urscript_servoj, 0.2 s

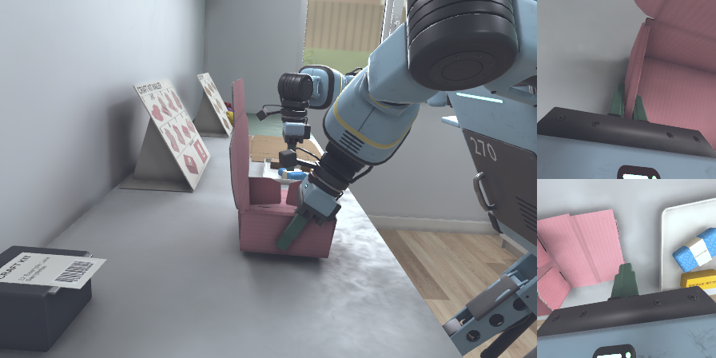R joints 110 59 -83 109 85 -91 49, 484 -310 76, -1 0 -100, 1 -100 0, 0. L joints 136 22 -126 116 -124 60 -74, 518 92 36, 50 -2 -87, -3 -100 0, 9. Torso joints 364. Base. Camera 573 792 343, -3 -96 -27, -100 1 6
servoj([1.9197, 1.0357, -1.4399, 1.9048, 1.4878, -1.5892, 0.8482]) # right
rq_move(255) # right
servoj([2.3767, 0.3753, -2.2059, 2.0276, -2.1618, 1.0512, -1.2866]) # left
rq_move(235) # left
set_torso([0.364])
set_base([0.000, 0.000, 0.0000])

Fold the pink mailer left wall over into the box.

servoj([1.8449, 1.0377, -1.4599, 1.8462, 1.4285, -1.5124, 0.8314]) # right
servoj([2.3771, 0.3782, -2.2049, 2.0298, -2.1642, 1.0498, -1.2849]) # left
rq_move(242) # left
set_base([0.000, 0.000, -0.0004])
